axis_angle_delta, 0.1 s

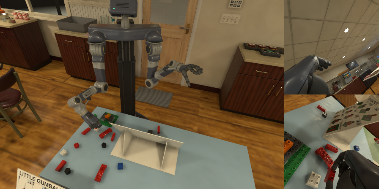R 458 -245 60, 1 0 -100, 50 87 0, 16, tips 17 25 107, 18 67 108, 6 45 63, -10 42 56, -22 42 51. L 467 389 449, 89 24 -37, -36 -9 -93, 96, tips 15 12 123, 21 -106 124, 4 -106 125, -13 -107 122, -28 -104 102. Base. Camera 1244 -9 955, -78 10 -61, 10 99 3

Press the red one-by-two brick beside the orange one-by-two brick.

right position: -3.9 2.6 1.1; rotation: 0.02 0.48 0.88 1.1; gripper: 0.1; thumb: 0.1 1.1 -0.4; index: 0.2 -1.2 -0.5; middle: 0.0 0.0 0.0; ring: 0.0 0.1 0.0; little: 0.1 -0.1 0.0
left position: 0.0 0.0 0.0
base: 0.0 0.0 0.0
